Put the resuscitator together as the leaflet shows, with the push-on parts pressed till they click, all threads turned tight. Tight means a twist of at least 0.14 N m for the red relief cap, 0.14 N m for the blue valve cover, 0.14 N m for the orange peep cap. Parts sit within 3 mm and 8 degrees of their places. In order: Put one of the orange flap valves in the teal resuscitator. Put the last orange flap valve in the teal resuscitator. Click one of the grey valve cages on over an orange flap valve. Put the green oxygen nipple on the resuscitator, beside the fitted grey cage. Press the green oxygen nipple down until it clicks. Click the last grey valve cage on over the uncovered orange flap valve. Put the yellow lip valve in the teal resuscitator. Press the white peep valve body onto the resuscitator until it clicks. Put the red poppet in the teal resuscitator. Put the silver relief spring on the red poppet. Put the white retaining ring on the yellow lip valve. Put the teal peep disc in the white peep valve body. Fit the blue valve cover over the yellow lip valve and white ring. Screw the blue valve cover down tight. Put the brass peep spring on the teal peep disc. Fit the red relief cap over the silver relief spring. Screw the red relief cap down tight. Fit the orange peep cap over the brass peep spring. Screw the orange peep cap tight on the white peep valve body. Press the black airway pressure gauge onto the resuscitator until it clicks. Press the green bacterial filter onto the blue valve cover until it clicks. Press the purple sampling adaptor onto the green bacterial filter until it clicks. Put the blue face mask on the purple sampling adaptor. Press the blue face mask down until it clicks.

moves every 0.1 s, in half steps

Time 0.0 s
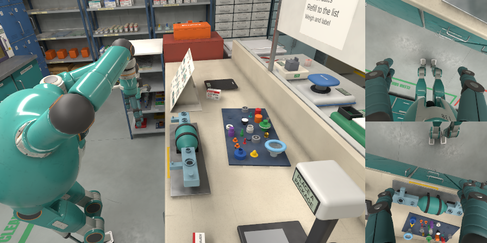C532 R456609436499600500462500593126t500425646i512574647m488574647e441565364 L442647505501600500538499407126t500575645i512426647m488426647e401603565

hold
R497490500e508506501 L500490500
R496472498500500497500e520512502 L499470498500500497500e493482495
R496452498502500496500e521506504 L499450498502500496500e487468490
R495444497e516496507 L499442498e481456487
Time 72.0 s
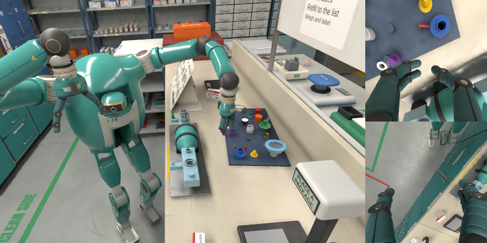C532 R423594405499600500577500564126t500425646i512574647m488574647e357569392 L548648462500600499447500415020t500519645i512482646m488482646e531575532

B535491518
B546488524
B555486528
B559486530
B558486529
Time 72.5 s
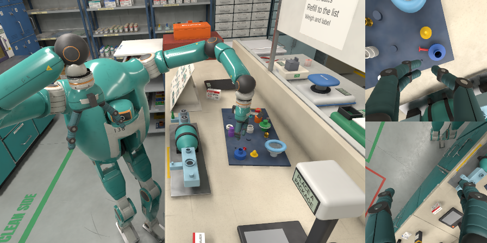C532 R444594383499600501571500571126t500425646i512574647m488574647e379569366 L563648451500600500454500411020t500519645i512482646m488482646e540575520

B554487528
B546488524
B534491518
B520495511
hold
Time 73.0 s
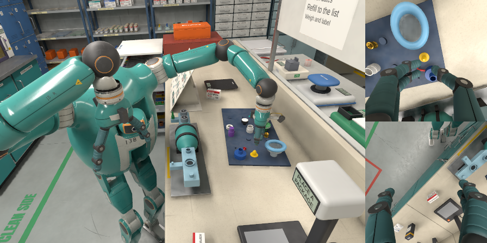C532 R465595366499600501565500576126t500425646i512574647m488574647e401569344 L578649443500600500462500408020t500519645i512482646m488482646e549575511

hold
hold
hold
hold
hold
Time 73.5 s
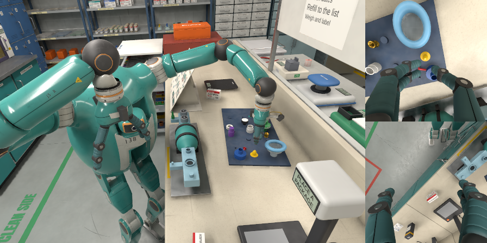C532 R464594367499600501565500576126t500425646i512574647m488574647e401569345 L578648444500600500462500408020t500519645i512482646m488482646e549575511

hold
hold
hold
hold
L500488500
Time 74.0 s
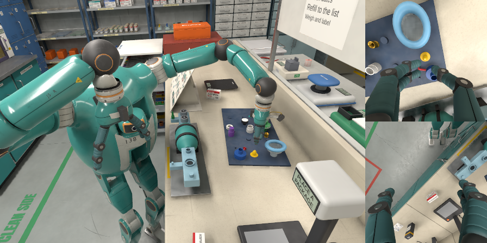C532 R464594367499600501565500576126t500425646i512574647m488574647e401569344 L578648444500600500462500408020t500519645i512482646m488482646e549575511

L500482500
L500502500
L500532503
L500538503
L500526503
